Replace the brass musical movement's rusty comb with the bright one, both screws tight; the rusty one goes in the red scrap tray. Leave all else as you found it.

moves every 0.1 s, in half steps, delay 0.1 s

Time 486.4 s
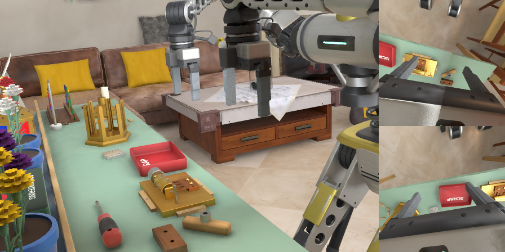C516 R494558536500600500541500409110e527485598 L525550454500600500541500409110e574502402

hold
E510503
E535510
E566520
E588526
E592527
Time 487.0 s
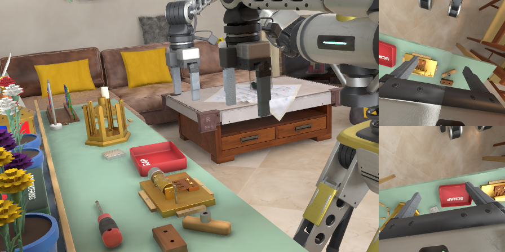C516 R494558536500600500541500409110e527485598 L525550454500600500541500409110e574502402

E573522
hold
hold
hold
hold
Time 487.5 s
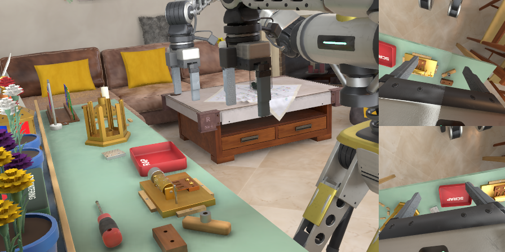C516 R494558536500600500541500409110e527485598 L525550454500600500541500409110e574502402

hold
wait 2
B503500500
B514500498
B529500496
B543500495
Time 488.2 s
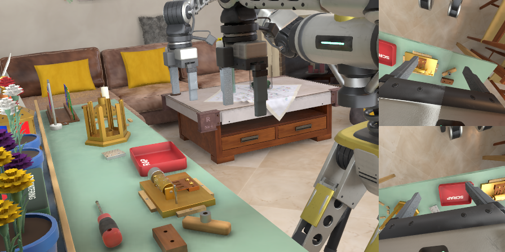C516 R491558535500600500541500409110e525485598 L522550453500600500541500409110e572502401

B552500494
B555500494
B551499494
B542499495
B528500497
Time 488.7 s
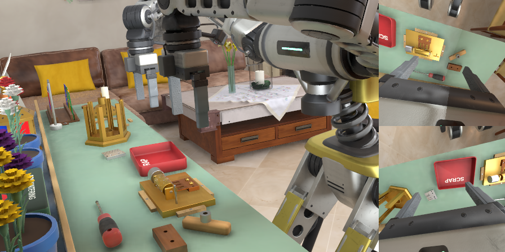C516 R466558527500600500539500408110e503485589 L495550444500600500539500408110e545502391

B512500499
hold
hold
hold
hold
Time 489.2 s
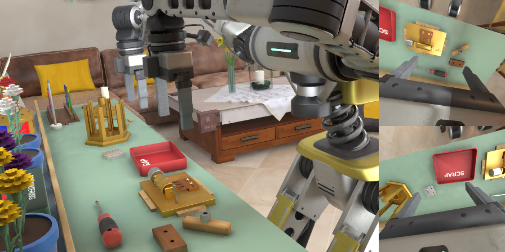C516 R462558526500600500538500408110e496485586 L490550443500600500539500408110e538502389

hold
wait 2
R499500502500502500500
R498498508500506500500
R497496514498512499500
R497496519497518501500
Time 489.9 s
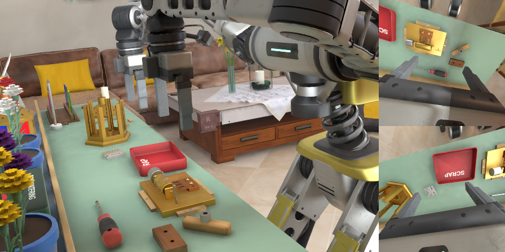C516 R462558526500600500537500407110e497485587 L490550443500600500539500408110e538502389

R498496521496522500500
R498496526496526500500
R498496530495530497500
R502496532493534496500e525514531
R503498533493538496500
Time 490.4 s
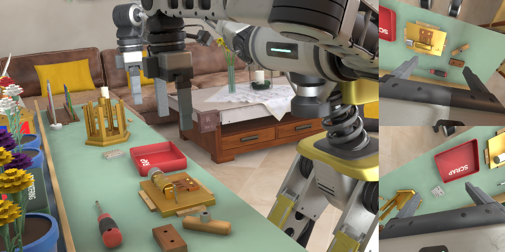C516 R461557533500600496515496401110e501489594 L490550443500600500539500408110e538502389

R505502534491540495500
R507506530488542492500
R509508527488544489500
R513510522487544487500
R515514514486544484500
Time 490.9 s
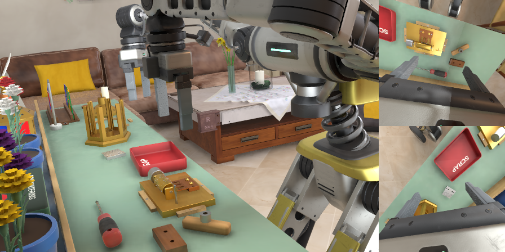C516 R463558541503599485476486404110e508498604 L490550443500600500539500408110e538502389

R518518505487544482500
R521520495486542479500e509562522
R522522484485540477500e502574519
R522522475484536474500e495574511
R525520463487532473500e485574503
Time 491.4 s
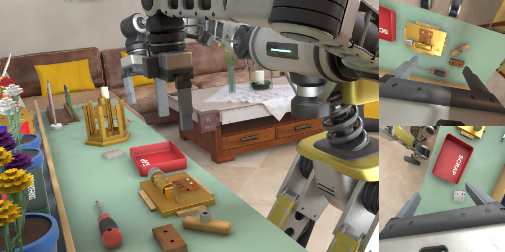C516 R468562541511594468437482424110e511514611 L490550443500600500539500408110e538502389

R527518451488528471500e479574494
R529514443491524469500e466574483
R531510435496520469500e461568476
R532504429499514470500e451558464
R535498426503510472500e445546454
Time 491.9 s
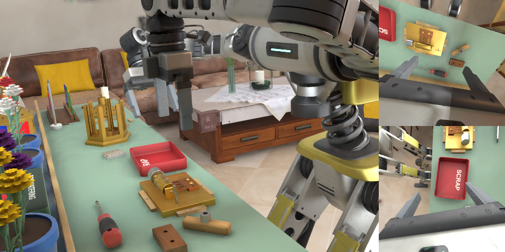C516 R475567528527585455417497444110e504534608 L490550443500600500539500408110e538502389

R535494426507506477500e441536448
R533490430510504480500e441524443
R527486433513500484500e440512438
R518484437514498489500e440498433
R508482444514496494500e444484433
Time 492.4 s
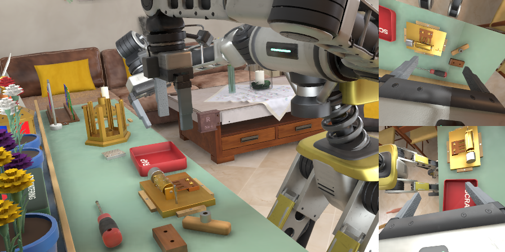C516 R484565508542581460416518449110e488543593 L490550443500600500539500408110e538502389

R499480448513496500500e451472437
R490478450512494504500e457460440
R481478452511494505500e462450443
R475478456511496510500e468444443
R471476460512498513500e474440449
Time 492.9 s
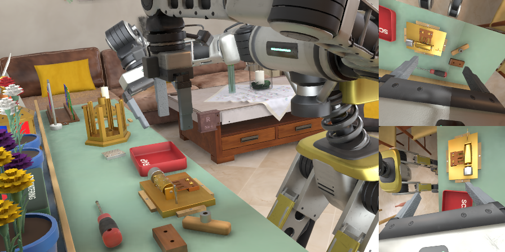C516 R483560494544586473419525448110e475534576 L490550443500600500539500408110e538502389

R468474466512500513500e482436451
R466474469512500515500e489434456
R466474474512502515500e495434462
R467472477512504517500e499434462
R467470481513504518500e505436464
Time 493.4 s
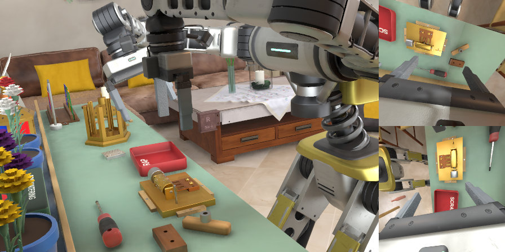C516 R474553485533593484416521450110e470517563 L490550443500600500539500408110e538502389

R465470485513506518500e508438466
R466470487511506519500e512442472
R469468491509506518500e515446479
R471468494507508517500e516452481
R472470497508508515500e516456481
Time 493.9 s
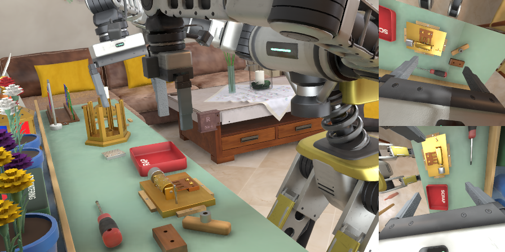C516 R465545481516598493411512457110e473500554 L490550443500600500539500408110e538502389

R476472499506506514500e515462483
R479474498505506512500e514468485
R482478500504506511500e513472488
R487482500504504509500e512478490
R490486502504504506500e510484494
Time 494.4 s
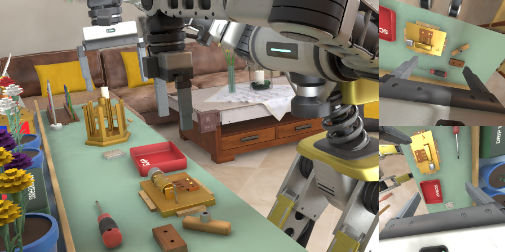C516 R459537480504600498407503463110e477490550 L490550443500600500539500408110e538502389

R493490501502502505500e506490496
Re503494499
R498500499500500500500
R500500500
hold
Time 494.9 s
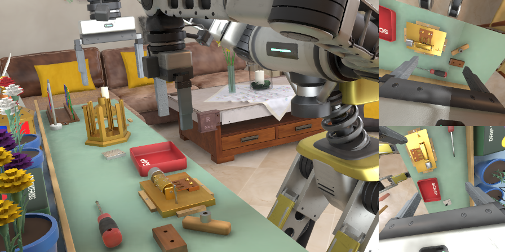C516 R457535480500600500406500465110e478488549 L490550443500600500539500408110e538502389

hold
R500500500
R499502497500500500460 L500500500500500500460
R498510486500500500460 L503490495507500504460
R497522470500500500460 L505478489515500505460
R496544442500500500473 L509460478530502511485
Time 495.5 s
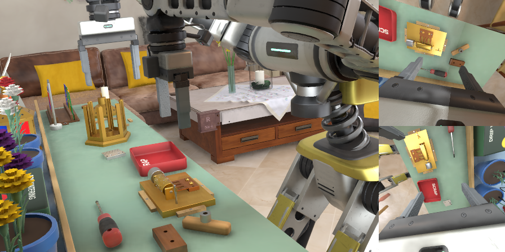C516 R457536479500600500406500465078e478488548 L490549442499600502539502408075e539502388

R492562418 L512442468543502517500
R491572403 L515432461550500521500
R490574401 L517430462550500521500
R491574403 L516428463550502521500
R491576408 L514428464548502520500
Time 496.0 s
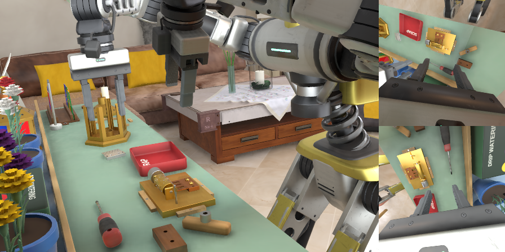C516 R455550460501600500406501465051e476497526 L493536435486593535535538414060e558509374

R492578422 L511442470539500515500e554518482
R493580438 L508460479529500510500
R494582454 L505478491515502505500
R495580466499500502500
R496562478
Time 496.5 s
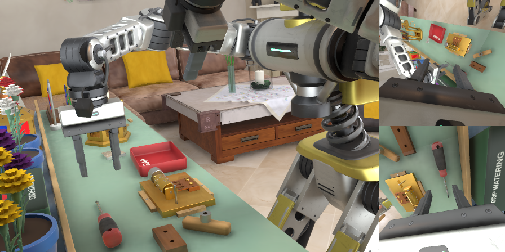C516 R453573438501600500406501465051e480512505 L497520427474571566526571434060e571515369

R498538486
R498518495
L500500500
hold
hold
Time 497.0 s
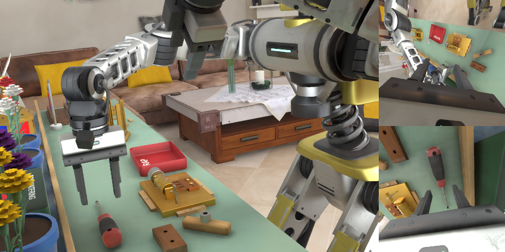C516 R453583435500600500406500465051e482519500 L497520427474571566526570434060e571515369

R501514498
R501530498
R502548496
R501556498500498500500
R501546498
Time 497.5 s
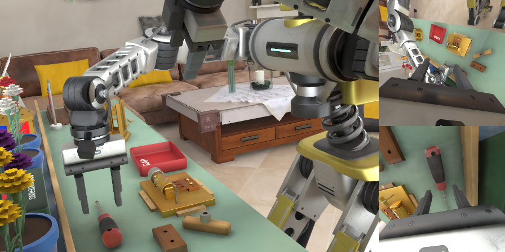C516 R453589435500600500406500465051e482522500 L497520427474571566526570434060e571515369

R500526500
hold
R500502500
hold
R500500500500500500460
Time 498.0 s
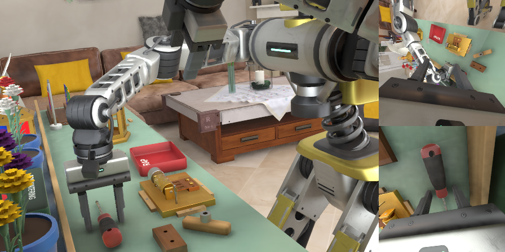C516 R453596434500600500407500464051e483526499 L497520427474571566526570434060e571515369

R500500500500500500460
R500500500500500500464
hold
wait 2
R500488500
R500474500
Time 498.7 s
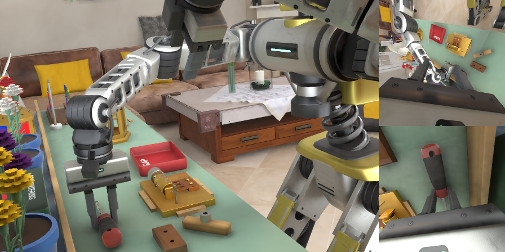C516 R453595434500600500407500464026e483526499 L497520427474571566526570434060e571515369

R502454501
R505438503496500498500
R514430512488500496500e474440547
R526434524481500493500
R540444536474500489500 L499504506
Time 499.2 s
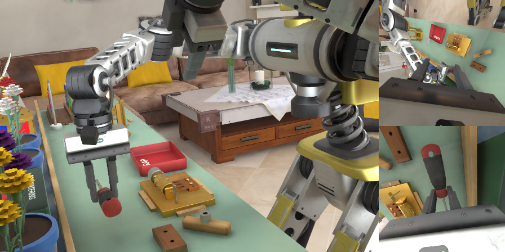C516 R455581436501600494407499464026e480517504 L497520427474571566526571434060e571515369

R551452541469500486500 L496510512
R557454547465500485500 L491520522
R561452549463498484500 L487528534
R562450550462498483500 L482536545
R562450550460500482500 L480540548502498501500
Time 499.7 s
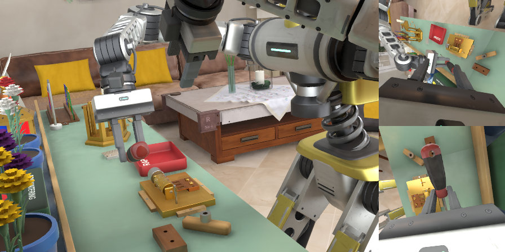C516 R470567448513592464407499463026e470508536 L494525433474571565526570434060e569516369

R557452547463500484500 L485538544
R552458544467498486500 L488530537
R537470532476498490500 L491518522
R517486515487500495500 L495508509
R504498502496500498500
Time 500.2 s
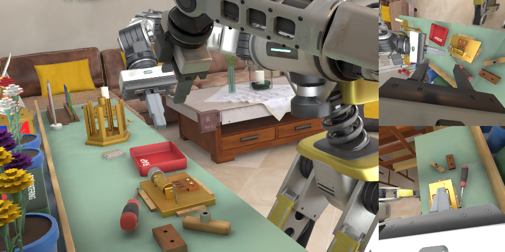C516 R483556459523576439407499463000e471512564 L491533442473570566526571435060e564518370

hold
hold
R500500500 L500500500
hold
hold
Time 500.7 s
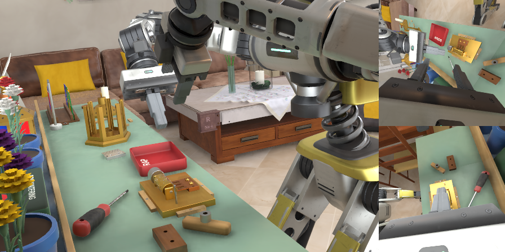C516 R483557459524576439407499463000e472512565 L491533442473570566526571435060e564518370

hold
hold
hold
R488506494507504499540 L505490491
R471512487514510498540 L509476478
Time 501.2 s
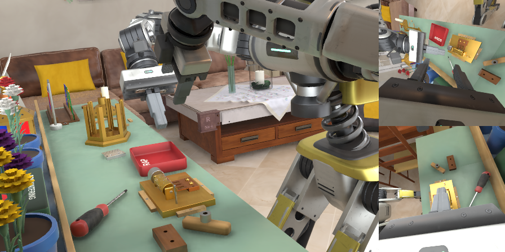C516 R482557459524576439407500464000e472512565 L491533442473570566526571435060e564518370

R447522476527520496540 L514458460
R426530465537528494517 L518446451
R413534458543534495500 L518452455
R411540459546538498500 L513466466498502499500
R419548466546540503500 L506482483
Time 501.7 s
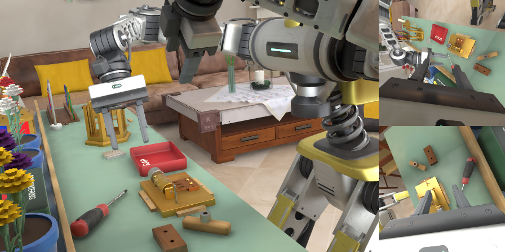C516 R465564451516591461401512488050e469509546 L495522432473570566526571435060e568516369

R432560475546542506500
R451566486543542508500 L500500500
R468564493538538510500
R481550497527528509500
R487530498514516507500
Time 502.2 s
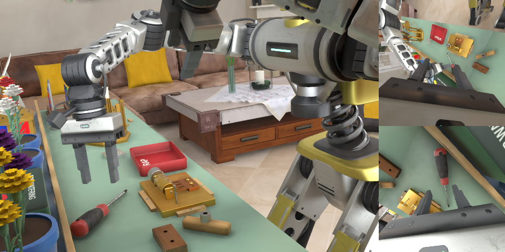C516 R451578446504600493403505525050e474511516 L495520430474571566526570434060e569515370

R493514501507508504500
hold
hold
hold
R500516500
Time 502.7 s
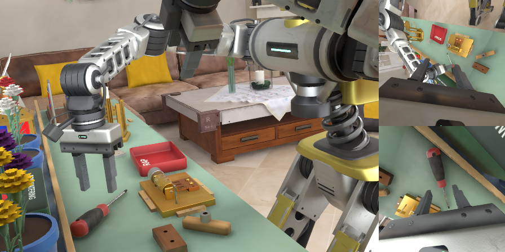C516 R450583446500600500406500533050e476514511 L495520430474571566526570434060e569515370

R500532500499498502500
R501550498500496500500
R500556500
R500546500500498500500e503516490
R500526500e501508494
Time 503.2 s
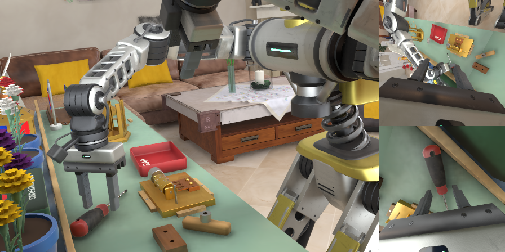C516 R450594446500600500405500531050e476519510 L495520430474571566526570434060e569515370

R501510498
hold
hold
R500500500500500500460
R500500500500500500460
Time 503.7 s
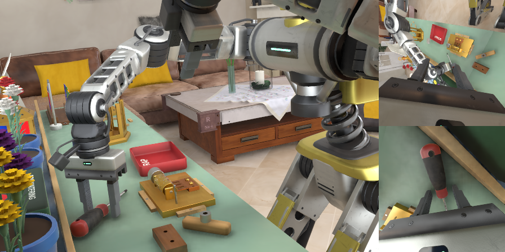C516 R450596445500600500405500531048e476520509 L495520430474571566526571434060e569515370

R500500500500500500467
hold
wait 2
R504488502
R510474503
R515450505
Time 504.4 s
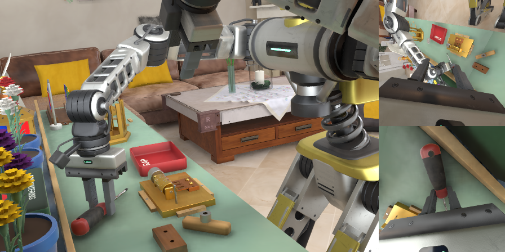C516 R450595446500600500405500531026e476520510 L495520430474571566526571434060e569515370

R522434509498498499500
R533426514490490497500 L500502504
R544430520481480493500 L498508508
R557434524465466489500 L492520521
R569438528454456490500 L486532531
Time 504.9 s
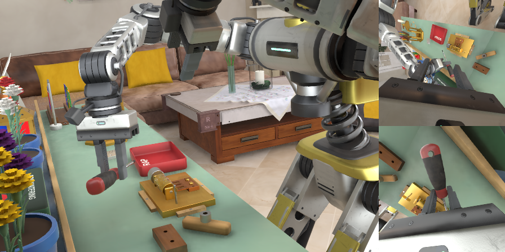C516 R459577449503599489402505520026e473508521 L495522431474571566526571434060e568515370

R571440532447452493500 L485542539
R571440532446454495500 L484546541
R570444531445456499500e503526618 L486538536
R564448528447462502500 L489528526e489500504
R548460520461472502500 L495516515
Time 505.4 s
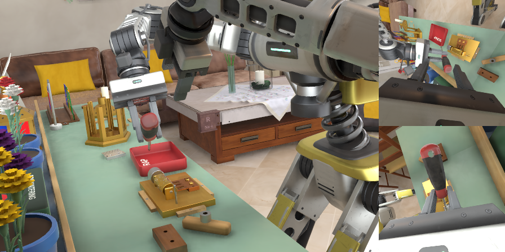C516 R478561458519583448404507474026e470508555 L491532441474571566526570434060e564518370

R529474513476482503500 L497504505502500501500
R513488505488492501500
R504496502496498500500
L500500500
hold
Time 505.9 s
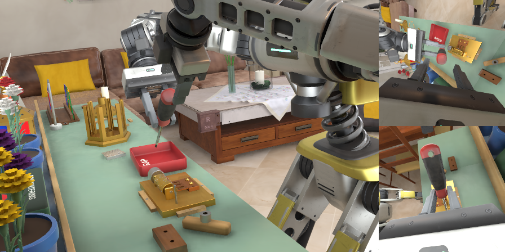C516 R484556460524574437407500463026e472513567 L490533443474570566526571434060e563518371

hold
L500504504
L496512512500498500500
L493522523498498499500
L491530531
L488536537497500501500
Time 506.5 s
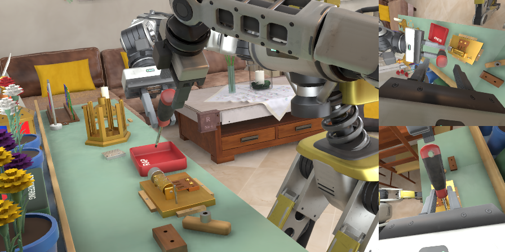C516 R484556460524574438407500463026e472513567 L489537446474571565527570434060e562518371

L485540539
L485540537
L486536531
L491526522
L495514515
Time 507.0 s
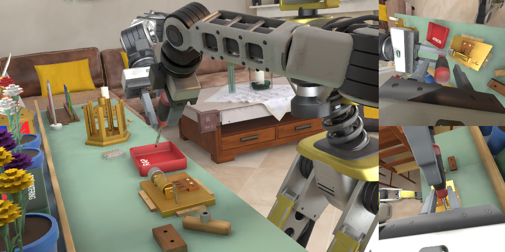C516 R484556460524574438407500463026e472513567 L486547456473572565526570434060e554521374

L497506505
hold
hold
L500500500500498500460
L500500500500498500460
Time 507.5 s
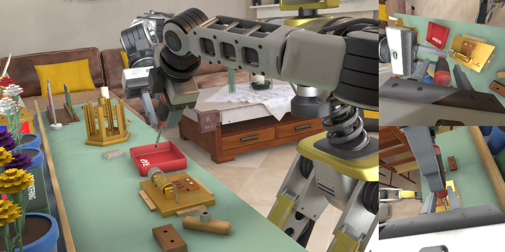C516 R484556460524574438407500463026e472513567 L485548457473572565527570434059e553521374

L500500500500500500460
L500500500500500500490
L500500500500500500490
L500500500500500500490
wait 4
R500500500500500500524
hold
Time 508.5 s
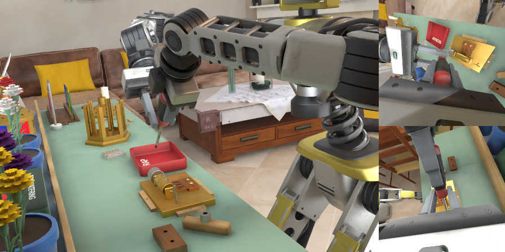C516 R484556460524574438407500463026e472513567 L485548457473572564527570434029e553521374

hold
hold
R500494504
R496486512
R490470529
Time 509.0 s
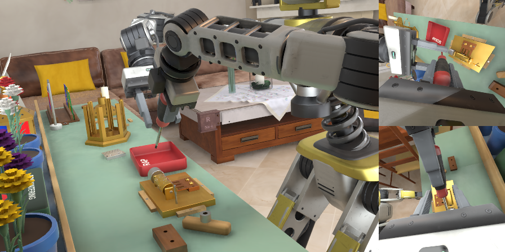C516 R484555461524574438407500463050e472513567 L485549457473572564527570434029e553521374

R483454547504502497500
R480456566513512493500 L502498501499502502500
R480474584523528485500 L501498503497502501500
R482496598536544478500 L502496505491508504500
R484516611546558476500e538480553 L504494511483514507500
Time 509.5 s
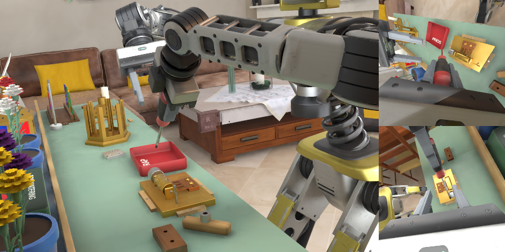C516 R479546475522578442404508474050e478510578 L485548457473572564526569433029e553521374

R485528618550570476500e541482552 L508492515475522510500
R485530622551578479500 L509492518470526510500
R484536611549580482500 L509490518470530510500
R486546589546580490500 L509490518469530509500e468460528
R491560563545578496463 L509490518470532507500
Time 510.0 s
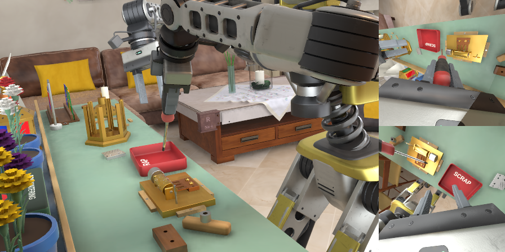C516 R475554508510596472418524551050e488508592 L487546461480585549502551414029e545515379

R494572535542578501500 L509490518472532506500
R495568515534566504500 L509488518473532504500
R499548506522546505500e481484468 L509488518471534503500
R500528504512528504500 L511488519471536503500
R499512502 L510492516472534502500
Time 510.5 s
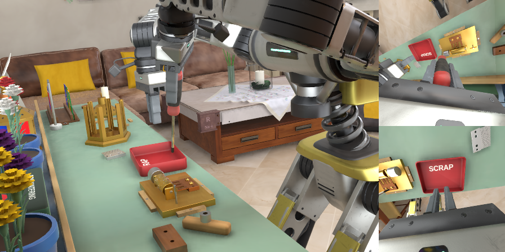C516 R474569515501600499460501592013e485506587 L490543467488595529471525408029e536505389

L509502513474534498500
L506516510475536496500
R500500500500500500500 L504530502478536495500
L504542497478534495500
L503542495480528495500e481504524
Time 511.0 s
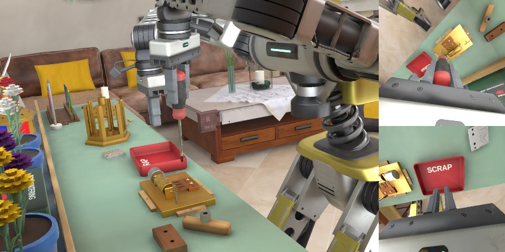C516 R473570515500600500463500593013e484505586 L492547469497600509442505419029e528501400

L502528496487518495500e489500517
L501514498493510496500
hold
hold
hold
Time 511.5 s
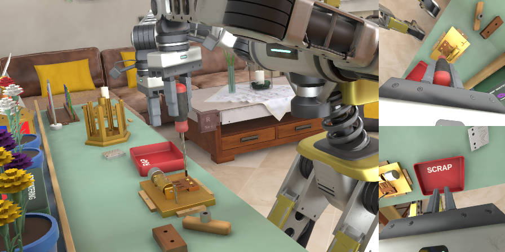C516 R473570515500600500463500593013e484505586 L492553468500600500432500427029e525502404

L499502502
L501508503
L501514503
L501518503
L500520500500480500500
R500500500 L500520500500442500500
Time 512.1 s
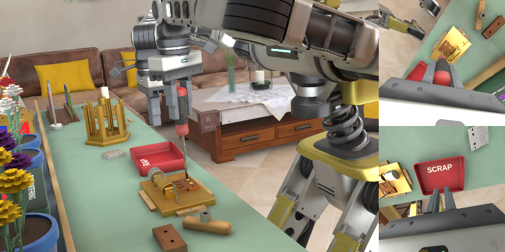C516 R473570515500600500463500593013e484505586 L492555469500600500433500425029e524503404

L499518502500416500500
L499514502500408500500
L500512500502406501500
L500510500502404501500
L496510498503406499500
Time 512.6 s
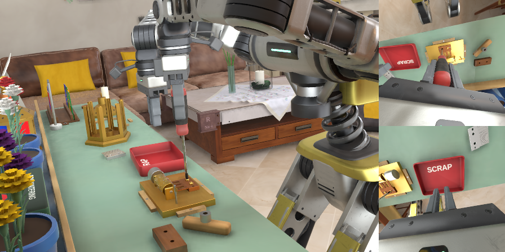C516 R474570515500600500463500593013e484505586 L492555469499600499505499400029e525500405

L498508499503406499500
L500508500502406501500
L500508500502406501500
L500508500502406501500
L500510500502406501500
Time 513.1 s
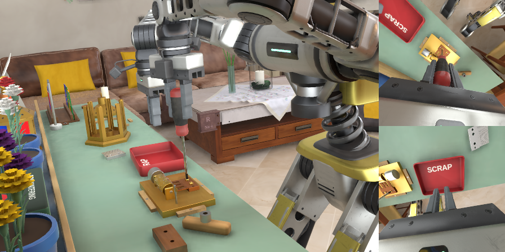C516 R474570515500600500463500593013e484505586 L492555469500600500574500433029e527496406

L496510503500406500500
L496510498503404499500
L498510499502404501500
L498510499502406501500
L502510501501406503500
